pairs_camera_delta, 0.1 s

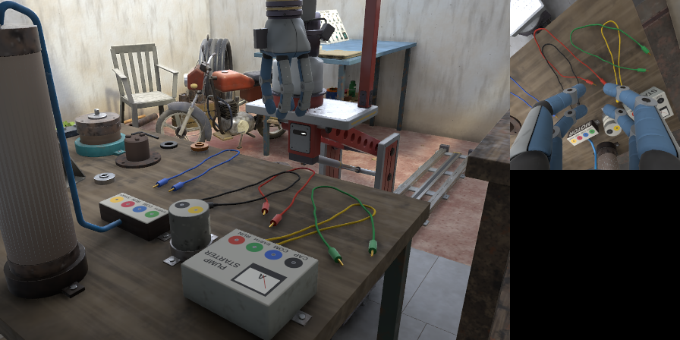R 54 -111 771, 4 93 36, 36 32 -88, 24, tips 18 -20 147, 18 20 147, -18 20 147, -18 -20 147. Camera 395, -1 -93 -38

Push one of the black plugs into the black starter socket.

position x=-50 y=+16 z=+12 rotation rx=+0.8 ry=+4.1 rz=+1.7 thumb thumb_x=+0 thumb_y=+0 thumb_z=+0 index index_x=+0 index_y=+0 index_z=-1 middle middle_x=+0 middle_y=+0 middle_z=-1 ring ring_x=+0 ring_y=+0 ring_z=-1
